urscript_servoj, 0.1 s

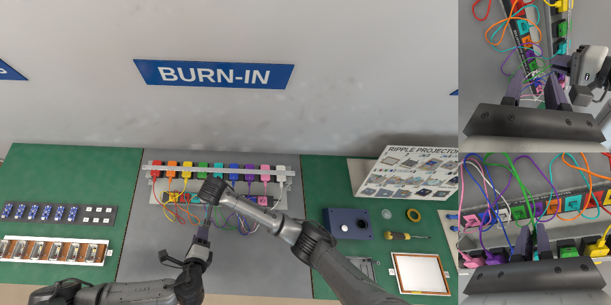R joints 19 5 -63 93 18 -97 67, 328 50 165, 1 -1 -100, 5 100 -1, 11. L joints -1 36 -84 124 -47 -83 -26, 196 99 202, 76 -3 -65, 59 -41 70, 38. Torso joints 618. Base. Head 0 69. Camera 216 0 942, 36 0 -93, 0 -100 0
servoj([0.3310, 0.0866, -1.1068, 1.6287, 0.3229, -1.6984, 1.1686]) # right
rq_move(224) # right
servoj([-0.0257, 0.6241, -1.4626, 2.1690, -0.8211, -1.4569, -0.4563]) # left
rq_move(152) # left
set_torso([0.618])
set_base([0.000, 0.000, 0.0000])
set_head([-0.0012, 1.1989])

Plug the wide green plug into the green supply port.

servoj([0.3609, -0.0277, -1.1236, 1.5034, 0.2989, -1.6804, 1.1798]) # right
rq_move(254) # right
servoj([-0.0718, 0.6752, -1.3732, 2.2455, -0.7383, -1.4456, -0.2164]) # left
